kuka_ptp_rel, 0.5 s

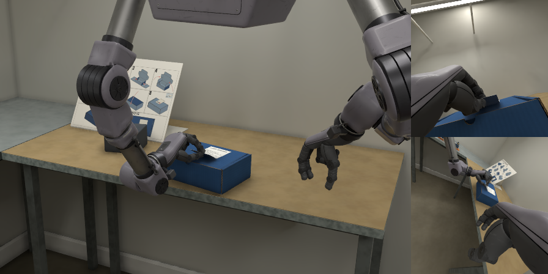R joints -52 38 124 -119 47 111, 120 -189 957, 0 0 -100, 34 94 0, 52, tips 15 14 124, 24 81 125, 5 80 126, -11 40 66, -27 38 59. L joints -37 -3 71 -7 68 18, 220 223 897, 88 -24 -42, -47 -19 -86, 0, tips 15 -40 124, 21 -50 125, 5 -54 125, -12 -43 56, -28 -41 51. Torso joints 627. Base. Camera -893 -633 1415, 76 57 -32, 60 -80 1

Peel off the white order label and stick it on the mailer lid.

R: PTP_REL {A1 0.02, A2 0.06, A3 0.03, A4 0.01, A5 -0.01, A6 0.06}
L: PTP_REL {A1 -8.85, A2 4.92, A3 21.16, A4 -16.02, A5 -31.90, A6 13.26}
L: SET_thumb({thumb_x -0.6, thumb_y 6.2, thumb_z 1.6})
L: SET_index({index_x 0.5, index_y -5.6, index_z 2.1})
L: SET_middle({middle_x 0.0, middle_y -2.0, middle_z 1.1})
